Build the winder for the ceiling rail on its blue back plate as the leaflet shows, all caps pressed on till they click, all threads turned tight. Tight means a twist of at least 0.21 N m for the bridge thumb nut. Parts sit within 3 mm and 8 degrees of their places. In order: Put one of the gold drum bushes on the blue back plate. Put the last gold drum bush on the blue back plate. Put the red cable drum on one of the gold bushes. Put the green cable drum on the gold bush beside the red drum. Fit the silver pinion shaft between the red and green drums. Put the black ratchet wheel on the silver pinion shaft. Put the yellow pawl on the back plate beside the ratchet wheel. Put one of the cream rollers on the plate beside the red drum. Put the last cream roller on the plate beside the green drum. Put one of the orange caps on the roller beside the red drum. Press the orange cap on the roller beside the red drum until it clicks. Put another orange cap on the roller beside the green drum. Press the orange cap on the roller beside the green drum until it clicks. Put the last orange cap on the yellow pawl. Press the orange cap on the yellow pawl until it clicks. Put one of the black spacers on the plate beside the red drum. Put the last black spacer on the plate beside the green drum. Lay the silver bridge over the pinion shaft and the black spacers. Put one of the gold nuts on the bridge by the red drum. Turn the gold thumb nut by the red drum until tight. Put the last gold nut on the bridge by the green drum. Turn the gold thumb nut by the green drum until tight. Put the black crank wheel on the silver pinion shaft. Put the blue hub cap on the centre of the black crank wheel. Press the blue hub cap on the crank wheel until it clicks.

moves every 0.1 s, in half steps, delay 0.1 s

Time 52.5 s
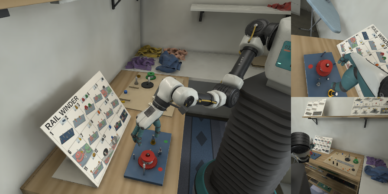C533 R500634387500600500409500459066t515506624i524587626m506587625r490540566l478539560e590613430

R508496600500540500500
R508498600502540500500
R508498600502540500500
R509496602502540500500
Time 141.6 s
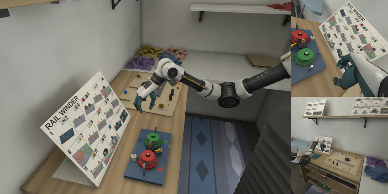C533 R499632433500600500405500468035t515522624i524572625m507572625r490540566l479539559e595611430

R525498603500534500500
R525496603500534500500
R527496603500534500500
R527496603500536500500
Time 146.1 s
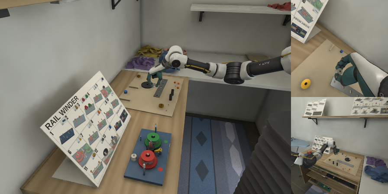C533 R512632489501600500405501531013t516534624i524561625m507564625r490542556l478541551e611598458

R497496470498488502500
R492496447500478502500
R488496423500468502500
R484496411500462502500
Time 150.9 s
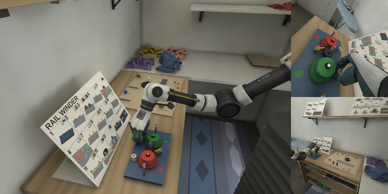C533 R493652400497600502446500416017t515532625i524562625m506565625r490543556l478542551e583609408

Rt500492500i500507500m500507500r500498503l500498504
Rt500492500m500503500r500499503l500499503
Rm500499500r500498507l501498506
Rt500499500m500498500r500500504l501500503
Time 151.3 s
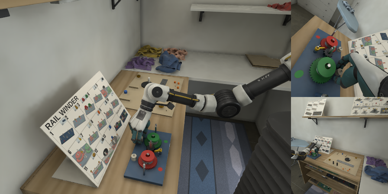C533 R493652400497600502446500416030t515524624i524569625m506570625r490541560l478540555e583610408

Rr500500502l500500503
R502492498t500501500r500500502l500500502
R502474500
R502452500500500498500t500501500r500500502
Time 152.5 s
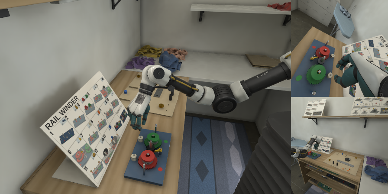C533 R493632400500600500446500416024t515529624i524567625m506568625r490540566l479540559e579605410

Ri500499500m500499500 B500499499
B498496491
B495491477
B491485461
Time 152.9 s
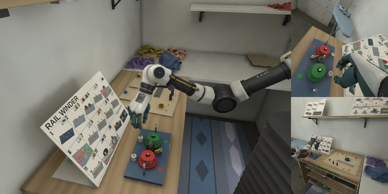C533 R495632406500600500443501418024t515527624i524566625m506567625r490540567l479540559e581605414

B488479448
B486476438
B485474432
B484473431
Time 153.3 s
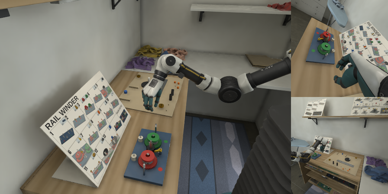C533 R510632439500600500431500427024t515527624i524566625m506567625r490540567l479540559e594605430

B485474435
B487478443
B490483455
B493488470
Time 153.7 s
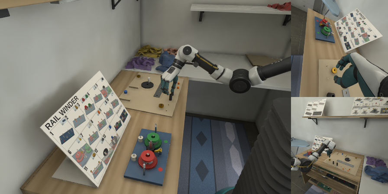C533 R536632476500600500418500442025t515527624i524566625m506567625r490540567l479540559e619605452

B497495486
hold
hold
hold
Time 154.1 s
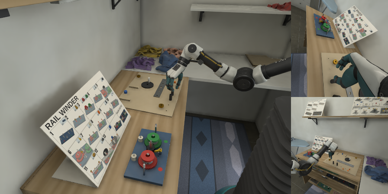C533 R539632479500600500417500444025t515527624i524566625m506567625r490540567l479540559e622604454

hold
hold
hold
R501496496
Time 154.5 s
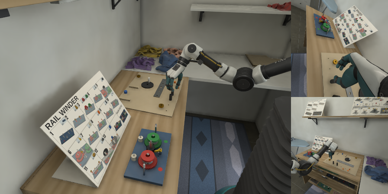C533 R540632480500600500417500444025t515527624i524566625m506567625r490540567l479540559e622604454

hold
hold
hold
R510500519500508500500
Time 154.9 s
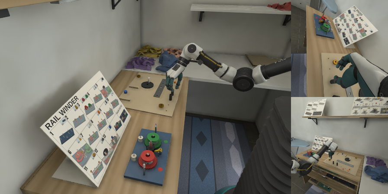C533 R539632480500600500417500444025t515527624i524566625m506567625r490540567l479540559e622605454

R518504541500516500500
R527510568500524500500
R532516586500532500500
R536518597500536500500
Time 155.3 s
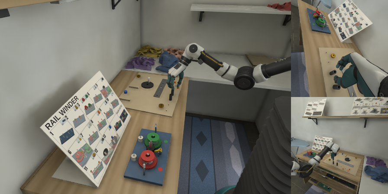C533 R543634490500600500410500456025t515527624i524566625m506567625r490540567l479540559e625605459

R536516597500536502500
R536516597502536502500
R536518597502536500500
R532526584500532500500
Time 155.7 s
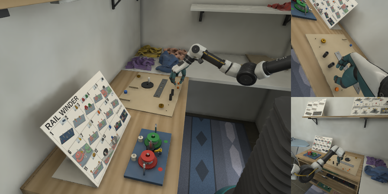C533 R551639514500600500401500484025t515527624i524566625m506567625r490540567l479540559e634603470

R524536563500524500500
R515542536502514500500
R507536515502506502500
R502522502
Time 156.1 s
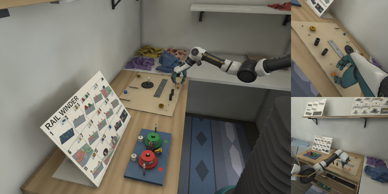C533 R555647524500600499400500496025t515527624i524566625m506567625r490540567l479540559e635601472

hold
hold
hold
R501506496502502500500t500504500i500496500m500495500
R501518496
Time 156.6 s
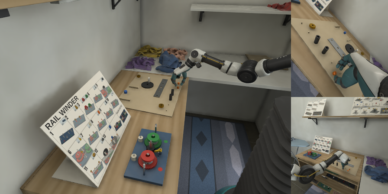C533 R555649524500600500400500496025t515527624i524566625m506567625r490540567l479540559e636602471

R501522496t500504500i500495500m500495500
R500518498t500503500i500496500m500497500
R500508498500500500500t500503500
Rt500501500i500499500r500500499
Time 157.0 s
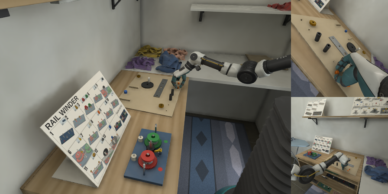C533 R554654524500600500400500497013t515532624i524560625m506560625r490540567l479540559e635602470

Rt500506499i499497499m500496499r500500498l500500499
Rt500501500i500499500m500499500r500500499l500499500
Rt500505499i500497499m500498499r500500499
Rt501509497i499495499m500496498r500500497l500500498
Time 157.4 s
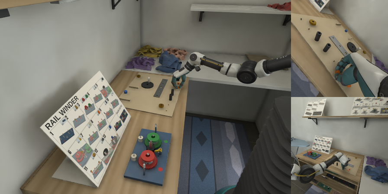C533 R554654524500600500400500497009t515535624i523559625m506558625r490540565l479539559e635602470

Rt501512496i499494498m500494497l501500497
R502492498r500500497l501501497
R502474498i499494498r500500497l501501498
R502450498l501501498
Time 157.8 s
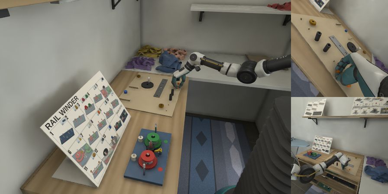C533 R554654524500600500400500497005t515537623i524557625m506557624r490540562l479540556e635602471

R501420496r500500497l500500498
R501404496l500500498
R502414498r500501497l500500498
R502436498
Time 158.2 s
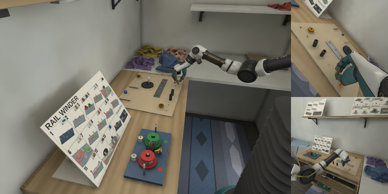C533 R554638524500600501400500497005t515537623i524557625m506557624r490540559l479540553e636600473

R501466496
Rr500501499l500501499
R502494498
hold
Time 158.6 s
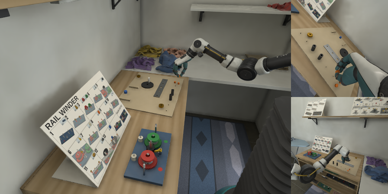C533 R554632524500600500400500497005t515537623i524557625m506557624r490541557l479540552e636599474

Rr499501499l500501499
hold
B500500502
B500500509
B500500519
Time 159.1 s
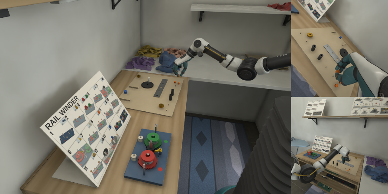C533 R554632523500600500400500496005t515537623i524557625m506557624r490542556l478542551e635599474

B500500530
B500500539
B500500547
B500500556
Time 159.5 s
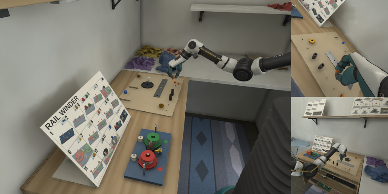C533 R542632514500600500401500488005t515537623i524557625m506557624r490542556l478542551e627599471

B500500563
B500500569
B500499574
B500499578
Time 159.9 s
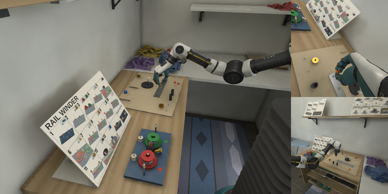C533 R518632489500600500404500470005t515537623i524557625m506557624r490542556l478542551e610599463

B500500580
B500500581
B500500579
B500500577
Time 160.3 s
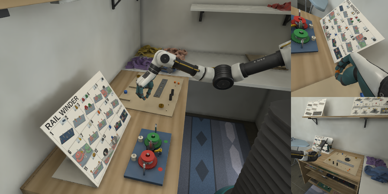C533 R493632446500600500416500446005t515537623i524557625m506557624r490542556l478542551e586599443

B499500575
B499500570
B500500564
B500500558
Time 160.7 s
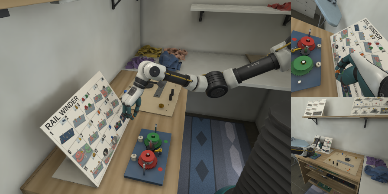C533 R482632411500600500428500431005t515537623i524557625m506557624r490542556l478542551e576599429

B500500550
B500500541
B500500532
B500500522
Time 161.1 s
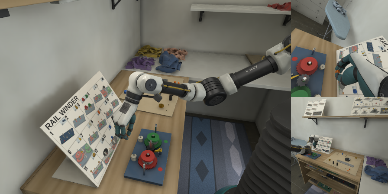C533 R478632380500600500441500419005t515537623i524557625m506557624r490542556l478542551e568599412

B500499511
hold
hold
Ri499493498m500496499r500501500
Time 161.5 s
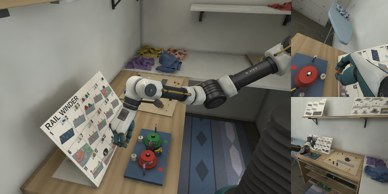C533 R478632375500600500443500418005t515537623i524557625m506557624r490542556l478542551e567599411

hold
R504496497
hold
hold
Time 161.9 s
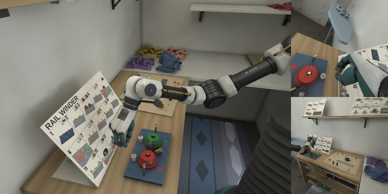C533 R478632375500600500443500418005t515537623i524556625m506557625r490543556l478542551e567599411

R516504501496502503500
R531516500494506503500
R539534501492508503500
R536544499492508503500
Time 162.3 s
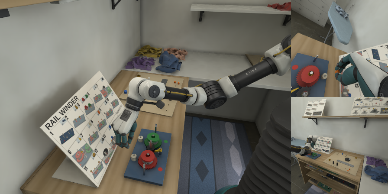C533 R482635375498600498441497419005t515537623i524556625m506557625r490543556l478542551e572605416

R527544501492504501500
R514532499492502501500
R506514501
R504502499
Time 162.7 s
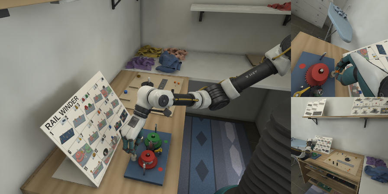C533 R486643375497600493439492421005t515537623i524556625m506557625r490543556l478542551e576609420

R502496500
hold
R502498500
R502504500
R502512500500500502500
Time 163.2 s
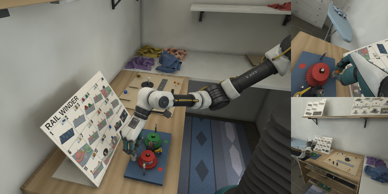C533 R486644375497600492439492422005t515537623i524556625m506557625r490543556l478542551e577610420

R504514499
R504512499
R502506500
hold
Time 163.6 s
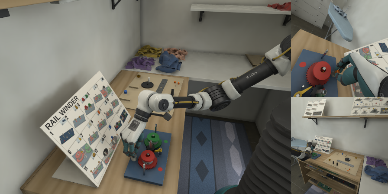C533 R486647375496600492439491422005t515537623i524556625m506557625r490543556l478542551e577610420

hold
Rt501505499i499497499m500498499
Rt500499500i500499500m500499500
Rt500498500i500502500m500502500
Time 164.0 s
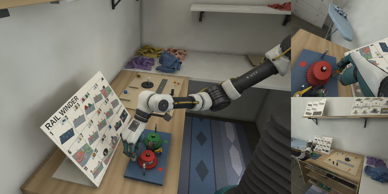C533 R486647375496600492439491422005t515536623i524556625m506557625r490543556l478542551e577610420

Rt500497500i500504500m500504500
hold
hold
R504494499i500503500m500502500r500498504l500498504
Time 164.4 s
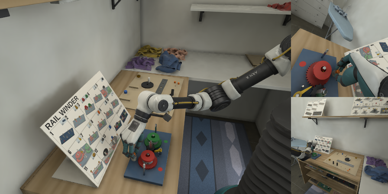C533 R486647375496600492439492422012t515533624i524560625m506561625r490543556l478542551e577610420

Rt500499500r500499504l500499503
Rt500498500r500498507l501498506
Rl501500503
R502492500502500500500r500499505l500500503
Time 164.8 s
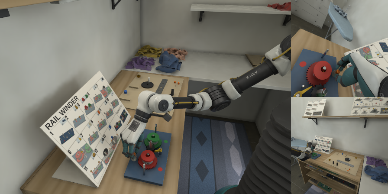C533 R486647375496600492439491422015t515532624i524563625m506562625r490541561l478540555e577611420

R502488498504500499500t500499500r500500502l500500502
R501482496506500497500t500499500r500500502
R504480497508500497500t500500501
R502480500508500497500t500500501l501500501
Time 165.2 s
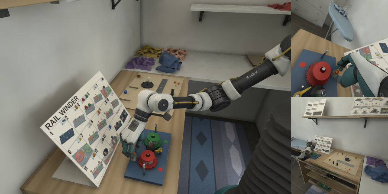C533 R486646375497600495439494421017t515531624i524563625m506562625r490540565l478540558e577610419

R502482498508500497500
R502488498506500497500l500499501
hold
hold
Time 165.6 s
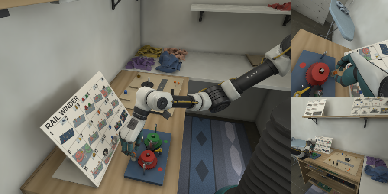C533 R486643375500600500438499421017t515531625i524563625m506562625r490540566l479539559e575609416

hold
Rt500506500i499496500m500496500
R504494499
Rt500506500i500495500m500496500
Rt500505500i500495500m500496500
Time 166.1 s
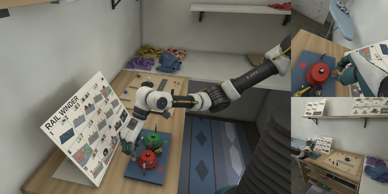C533 R486643375500600500439500421009t515536625i523559625m506559625r490540566l478539560e575609416

Rt500505500i500495500m500496500
Rt500505500i500495500m500496500
Rt500504500i500495500m500496500
R502496500m500496501
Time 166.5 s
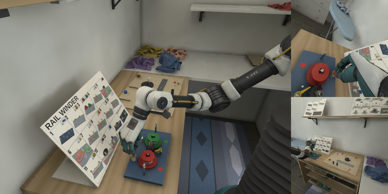C533 R486643375500600500439500421000t515541625i524554626m506555625r490540566l478539560e575609416

Rt501508498i499497499m500497499r500500499l501500499
R502498500t502518493i498492497m499493496r500500497l501501498
Rt502517493l501501497
R504498499t501509496i499495498m500497498r500500497
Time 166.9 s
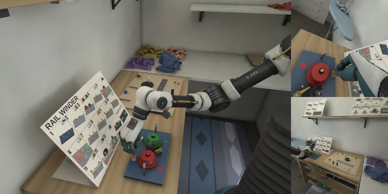C533 R486643375500600500438500421000t515544624i524552626m506552625r490540565l479539559e575609416

R504502499t500502499i499498499m500499500r500500497l501500498
R504508499i499498499r500500497l500500498
R502512500l500500498
R502516500r500501499l500501499
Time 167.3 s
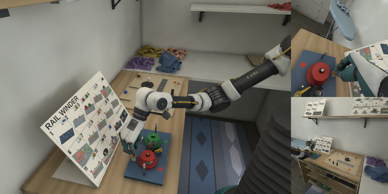C533 R486644375500600500438500421000t515544624i524552625m506552625r490540561l479540555e575609416

R504516501t501509497i499496498m500498499
R504514501
Rt501508498i499496499r500500501l500500501
hold
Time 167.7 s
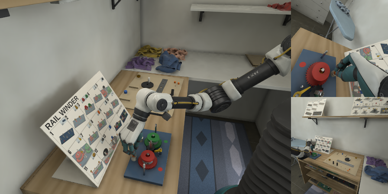C533 R486645375499600500438499421000t515544624i524551625m506552625r490541560l479541554e575609415

Ri499496499r500500501l500499501
R504506499
R502490500
R502468500t500505498i499498499m500499499r500500501l501500501
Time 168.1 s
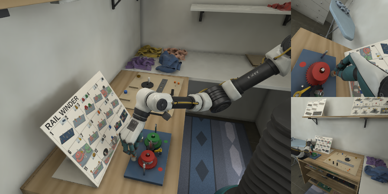C533 R486645375499600500438499421000t515545624i524552626m506552625r490541561l478540556e575609415

R502442500t500496500i500504500m500505500r500500502l501500502
R506434499t500487500i500511500m500511500r500499503l500500502
R506444499t500484500i501513500m500512500r500500502l500500502
R504464499i500510500m500508501r500500502l500500502
